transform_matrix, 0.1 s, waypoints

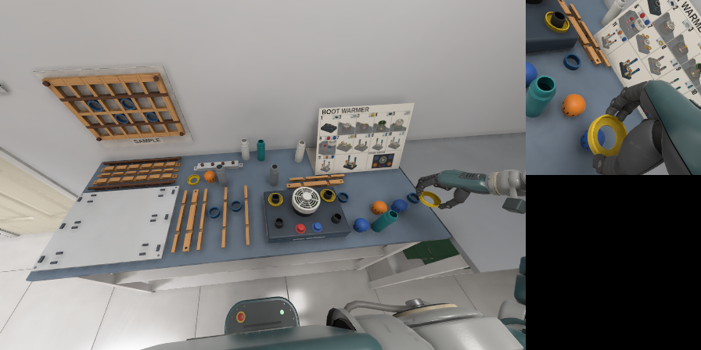R 371 -587 169, 0 -1 -100, 86 51 0, 50, tips 15 13 124, 24 77 125, 6 79 125, -10 42 56, -22 42 51. Base. Camera 127 -16 667, 62 -5 -78, -9 -100 -1
matrix: -0.506 0.863 0.002 0.371 0.863 0.506 -0.006 -0.587 -0.006 -0.001 -1.000 0.169; gripper: 0.050; thumb: 0.015 0.013 0.124; index: 0.024 0.077 0.125; middle: 0.006 0.079 0.125; ring: -0.010 0.042 0.056; little: -0.022 0.042 0.051
base: 0.000 0.000 0.000

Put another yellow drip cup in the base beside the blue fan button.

matrix: -0.504 0.864 -0.002 0.371 0.864 0.504 -0.001 -0.588 0.000 -0.002 -1.000 0.169; gripper: 0.035; thumb: 0.016 0.025 0.122; index: 0.023 0.073 0.125; middle: 0.006 0.072 0.123; ring: -0.011 0.043 0.056
base: 0.000 0.026 0.001
